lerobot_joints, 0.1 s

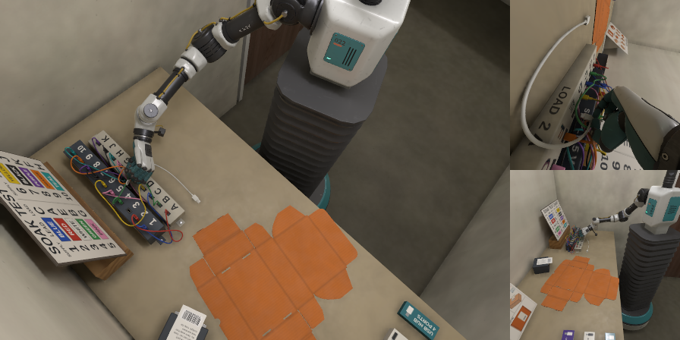R joints 3 43 76 106 -28 -137, 526 -474 895, 81 -33 -48, 42 90 9, 0, tips 15 39 106, 19 52 108, 7 44 65, -10 42 58, -22 41 52. Torso joints 458. Base. Camera 821 -30 2041, -41 -7 -91, -39 91 11
{"j1.pos": 2.6, "j2.pos": 43.2, "j3.pos": 76.1, "j4.pos": 106.3, "j5.pos": -28.2, "j6.pos": -137.1, "grip.pos": 0, "thumb_x.pos": 15.0, "thumb_y.pos": 38.6, "thumb_z.pos": 106.5, "index_x.pos": 19.0, "index_y.pos": 51.6, "index_z.pos": 108.4, "middle_x.pos": 6.6, "middle_y.pos": 44.2, "middle_z.pos": 64.6, "ring_x.pos": -9.7, "ring_y.pos": 42.3, "ring_z.pos": 57.9, "little_x.pos": -21.6, "little_y.pos": 41.0, "little_z.pos": 52.3, "t1.pos": 457.8, "forward.pos": 0.0, "left.pos": 0.0, "turn_left.pos": 0.0}

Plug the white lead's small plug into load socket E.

{"j1.pos": 3.4, "j2.pos": 42.6, "j3.pos": 74.4, "j4.pos": 108.2, "j5.pos": -29.1, "j6.pos": -139.9, "grip.pos": 0, "thumb_x.pos": 17.9, "thumb_y.pos": 42.9, "thumb_z.pos": 104.5, "index_x.pos": 19.7, "index_y.pos": 47.4, "index_z.pos": 105.8, "middle_x.pos": 6.6, "middle_y.pos": 44.2, "middle_z.pos": 64.5, "ring_x.pos": -9.8, "ring_y.pos": 42.2, "ring_z.pos": 58.5, "little_x.pos": -21.3, "little_y.pos": 41.0, "little_z.pos": 52.2, "t1.pos": 457.8, "forward.pos": -0.1, "left.pos": 0.0, "turn_left.pos": 0.0}
